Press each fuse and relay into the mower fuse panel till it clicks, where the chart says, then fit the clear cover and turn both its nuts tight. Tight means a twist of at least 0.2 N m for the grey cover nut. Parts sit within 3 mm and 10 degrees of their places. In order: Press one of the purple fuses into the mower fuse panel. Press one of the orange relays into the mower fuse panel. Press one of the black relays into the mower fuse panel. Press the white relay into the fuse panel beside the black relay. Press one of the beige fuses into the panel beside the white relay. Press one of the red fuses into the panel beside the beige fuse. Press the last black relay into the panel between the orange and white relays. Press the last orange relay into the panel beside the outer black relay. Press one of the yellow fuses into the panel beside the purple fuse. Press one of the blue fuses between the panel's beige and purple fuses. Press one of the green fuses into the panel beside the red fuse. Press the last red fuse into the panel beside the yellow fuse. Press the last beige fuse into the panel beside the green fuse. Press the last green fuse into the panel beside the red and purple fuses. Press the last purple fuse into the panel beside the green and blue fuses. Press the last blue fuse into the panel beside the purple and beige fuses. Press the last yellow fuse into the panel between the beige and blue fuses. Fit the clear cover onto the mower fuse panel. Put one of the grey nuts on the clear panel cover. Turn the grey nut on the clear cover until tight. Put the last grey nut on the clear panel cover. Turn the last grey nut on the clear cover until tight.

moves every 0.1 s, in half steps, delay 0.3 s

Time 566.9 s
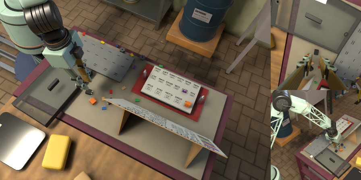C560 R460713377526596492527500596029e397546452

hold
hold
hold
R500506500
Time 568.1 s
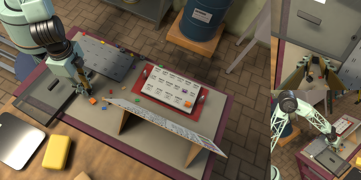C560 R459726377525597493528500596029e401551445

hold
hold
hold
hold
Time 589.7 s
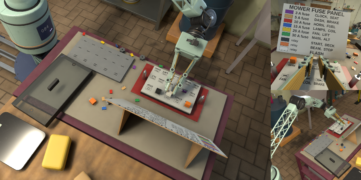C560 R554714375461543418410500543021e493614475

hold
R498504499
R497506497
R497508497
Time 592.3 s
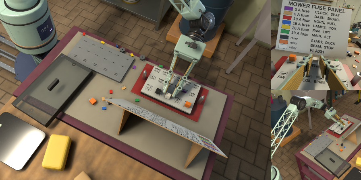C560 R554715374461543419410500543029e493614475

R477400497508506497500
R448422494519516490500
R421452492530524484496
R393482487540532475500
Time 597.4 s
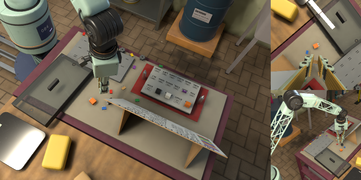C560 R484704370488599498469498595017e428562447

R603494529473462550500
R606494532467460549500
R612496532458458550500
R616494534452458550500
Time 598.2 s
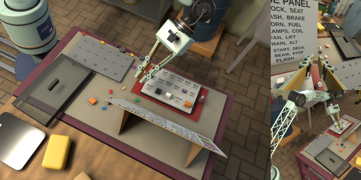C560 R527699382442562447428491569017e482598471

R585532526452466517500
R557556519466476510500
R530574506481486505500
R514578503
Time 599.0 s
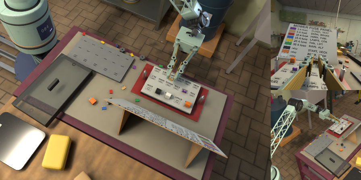C560 R556713390457510410410500543017e504630486

hold
R500502500500500500500
hold
R499504497
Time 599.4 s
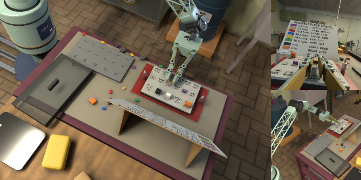C560 R556716390457511410410500543017e504631486

R497508497
R499510497
R500510500
R500508500
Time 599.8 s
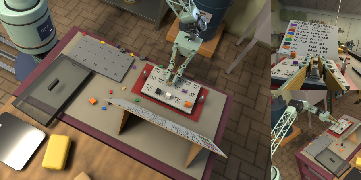C560 R556716390457511410410500543017e504631486

R500510500
R500516500
R500522500
R498526499
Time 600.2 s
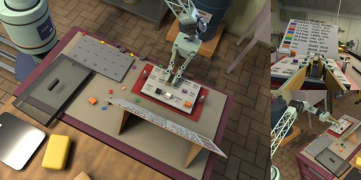C560 R556718389457510410410500543017e505633486

R499528497
R499528497
hold
R499522497
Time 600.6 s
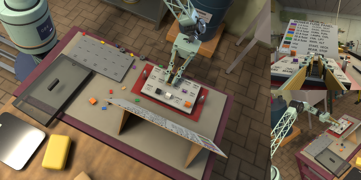C560 R556719390457508410410501543017e506635486

hold
R499520497
R499512497
R499504497505500498510
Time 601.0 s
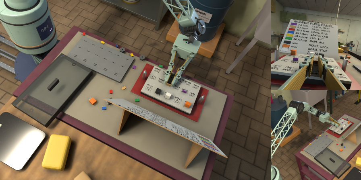C560 R556720390457508410410500543017e506636486

R499502497505500498508
R499500497
hold
R500498500
R500490500
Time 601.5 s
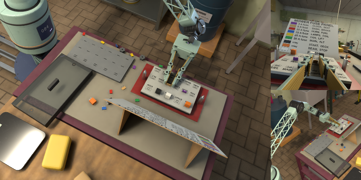C560 R556720389457510410410500543028e505634486

R500476500
R500456500
R496442500500502496500
R487442499500508483500
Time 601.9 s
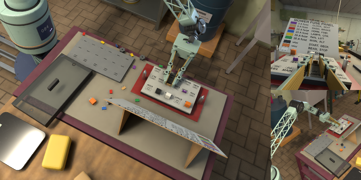C560 R556719389457511410410500543026e505632486

R478450495500514468500
R466470493500522452500
R458488492498530441500
R454500492497538434500
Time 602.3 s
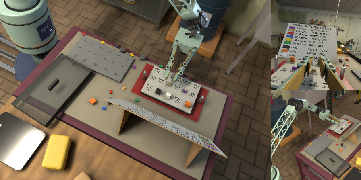C560 R554708389456514411411507545026e500622486

R452504491495544431500
R450504490495546431500
R452504491495548433500
R453504489491552436500
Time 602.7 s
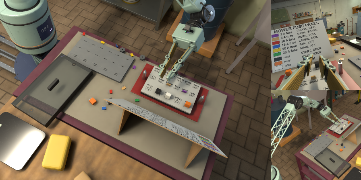C560 R546706388447532421434543562026e494613481

R454506490492556441500
R454504490491558442500
R454502492488558443500
R455504493488560445500
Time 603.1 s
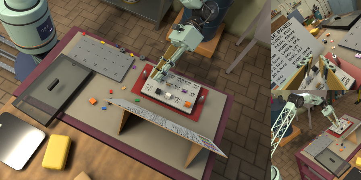C560 R536707386443553437484568572026e486603473

R455504493489564448500
R456504491489566452500
R456504491488566454500
R458504492489568457500
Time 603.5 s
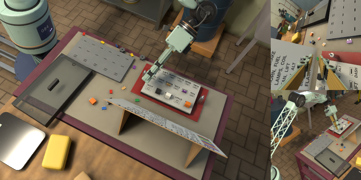C560 R526708384445570454540570559026e476593465

R457502493489568457500
R458502492491570459500
R458502492490572461500
R459502490491572464500
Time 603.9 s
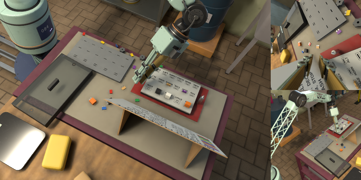C560 R517708383452583471581555523026e465584458

R457502493492574467500
R459502494494574467500
R460504492494574467500
R461502491495574470500
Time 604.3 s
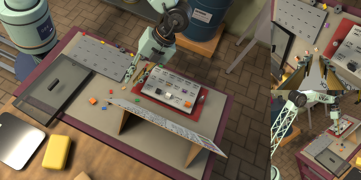C560 R509709381464592485591531474026e452575453

R461502491496576472500
R461502491498576473500
R460504492500576474500
R464510492501568477500
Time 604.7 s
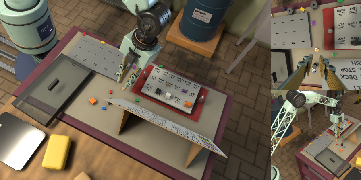C560 R501710380480598495569510428026e438567450

R472522495501556481500
R482536497501538487500
R490542498500522494500
R496540498
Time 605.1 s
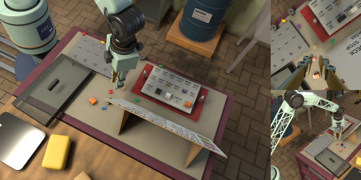C560 R493712378496600500525501403026e427561448

R500526500
R500512500
R499504502
hold
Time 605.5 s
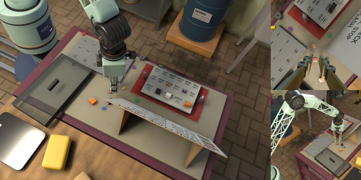C560 R491720378500600500511500401026e427563445

hold
R500506500
R502514501
R502524501
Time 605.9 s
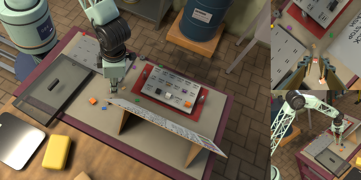C560 R491721378500600500511500401026e427563445

R502530501
R500526500
R500518500
R500506500
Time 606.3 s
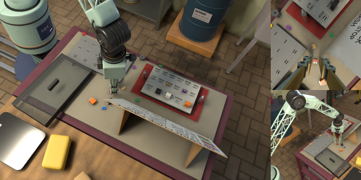C560 R491724378500600500511500401026e429565444

hold
hold
R500502500500500500474
hold
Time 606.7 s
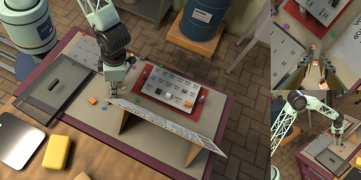C560 R491727378500600500511500401026e430566443

hold
hold
hold
hold
hold
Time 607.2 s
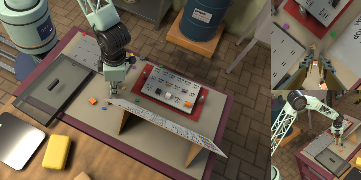C560 R491727378500600500511500401018e430566443

hold
R502490501
R502474501
R500446500
R500428500500498500500
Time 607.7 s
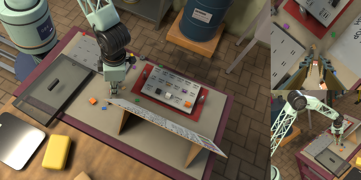C560 R491727378500600500511500401017e430565443

R506424502500488504500
R511434505501474509500
R521458506501456518500
R527476509502440522500
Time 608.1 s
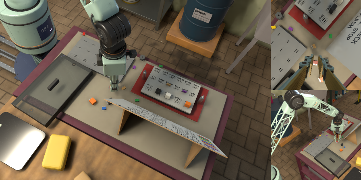C560 R492713378500600500515500401017e426560448

R533494509502430527500
R534502512503424529500
R537504511505422530500
R535504510507422531500
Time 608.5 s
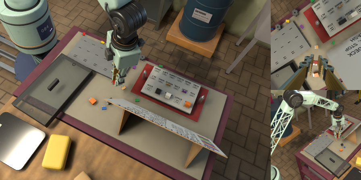C560 R497707380487599499551505414017e433563450

R535502510509422532500
R536502512509424532500
R536502512510426534500
R537504511509426536500
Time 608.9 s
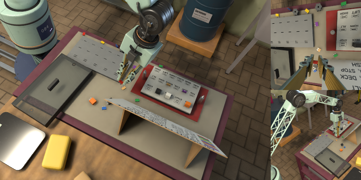C560 R503707382472596493583521447017e443569451

R537504509511426537500
R537502511512428539500
R537502511513430542500
R539502511514430545500
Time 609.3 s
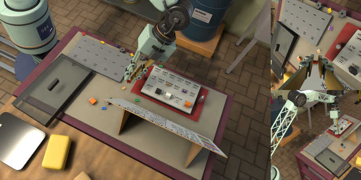C560 R511707384455587480589546504017e460580457

R539502511514430546500
R539502511513432548500
R539502511514436551500
R539502511513438553500
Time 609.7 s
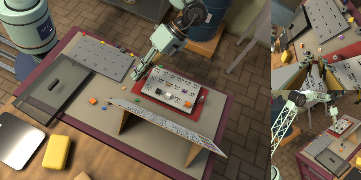C560 R519707386445575464558565548017e472589463

R540502512514440555500
R540502512513440557500
R541502510512442561500
R540500512511444563500
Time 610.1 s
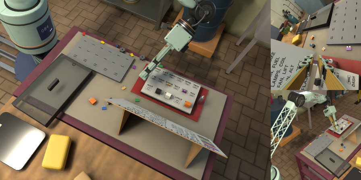C560 R527706388440560447506570571017e482598471

R542500513510448565500
R542500513508452566500
R545500512506454569500
R542504513505458569500
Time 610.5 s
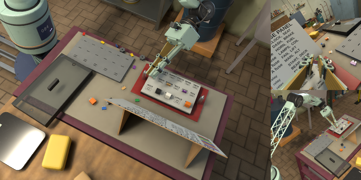C560 R535706391443540429450552570017e490606480

R539512511500464563500
R531524508499472551500
R521536506498480536500
R512544503500488522500
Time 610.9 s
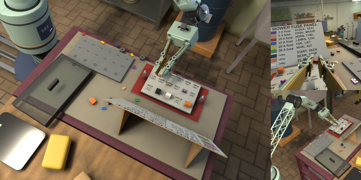C560 R544707393451519415416516551017e497615487

R504536500
R500528500
hold
R500504500
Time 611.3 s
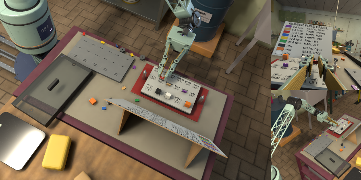C560 R547715394457510410410500543017e502623488

hold
hold
R499502497
R499506497
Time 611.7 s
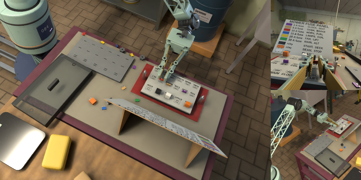C560 R547716394457511410410500543017e502624488

R499508497
R500510500
R500510500
R500510500
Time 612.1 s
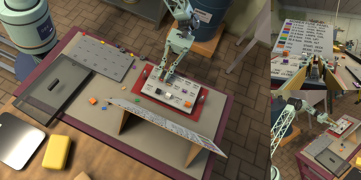C560 R547717394457511410410500543017e502624488

R500516500
R500522500
R500526500
R500526500502500501500
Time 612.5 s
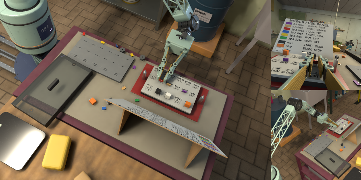C560 R547719394457510410410500543017e503626488

hold
hold
R499510497
R499502497507500499510
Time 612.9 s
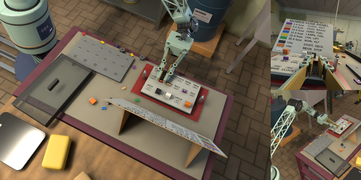C560 R547720394457507410410500543017e504629488

R499500497505500498508
hold
hold
hold
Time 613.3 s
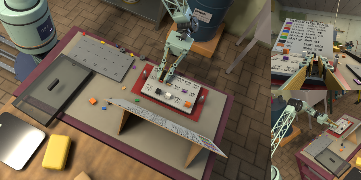C560 R547720394457510410410500543017e503627488

hold
hold
hold
R499498502
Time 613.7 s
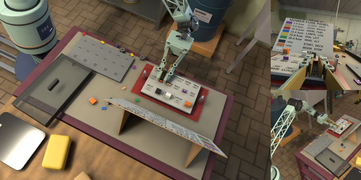C560 R547720394457510410410500543026e503627488

R499484502
R500466500
R500436500
R500412500
R496392498500504494500
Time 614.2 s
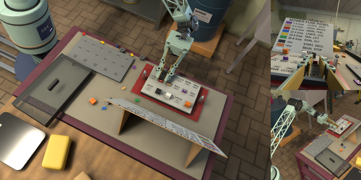C560 R547718394457510410410500543026e502624488

R491396494501508487500
R479418489500516474500
R466448484501524460503
R456474476499534444500
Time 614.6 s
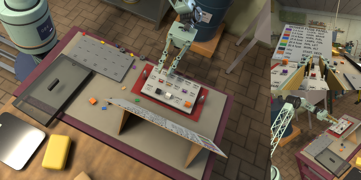C560 R547700393457512411410502544026e495611489

R450490473498542436500
R449502473495546433500
R448502474492550434500
R448500474491552436500
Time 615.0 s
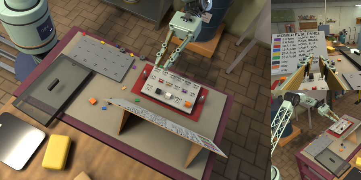C560 R539690390447527420425530559028e488601483

R450500473492554441500
R450498475489556442500
R451500476488558443500
R450500475488562445500
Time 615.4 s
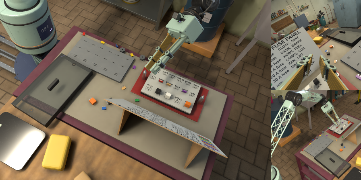C560 R529690385440549437471559575029e480594473

R452500474489562448500
R451500476488564450500
R453498477487566452500
R453500477488568454500
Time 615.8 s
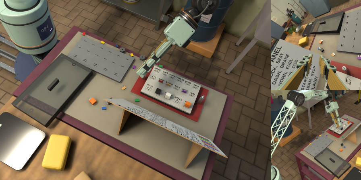C560 R518690380441568457528568568029e469586463

R453500477490570455500
R454500475489570457500
R454498475489570459500
R455500478490572461500
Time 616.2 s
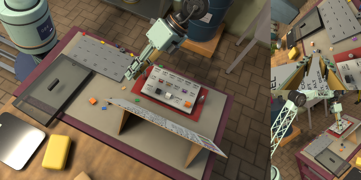C560 R509690375450583475574556537029e456578455

R455498478491572464500
R456498476493574465500
R456498476495574465500
R455498478496574466500
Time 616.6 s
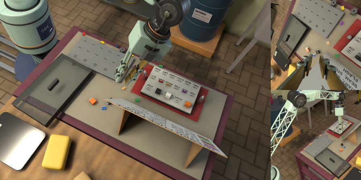C560 R499690370466593489594533488029e441569449

R457500478498574469500
R461514480499566471500
R468534483501556477500
R479566487500538485500
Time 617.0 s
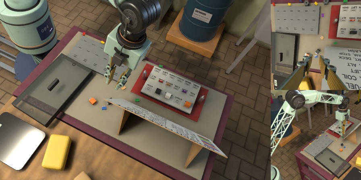C560 R490690366485599498579510439029e426561446

R488588493499522491500
R496598498500508496500
R498592499
R500568500
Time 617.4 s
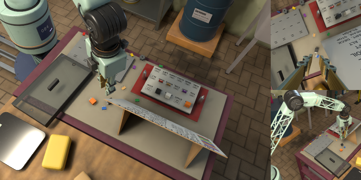C560 R484700362499600500553501415029e420560442

R500540500
R499516502
hold
hold
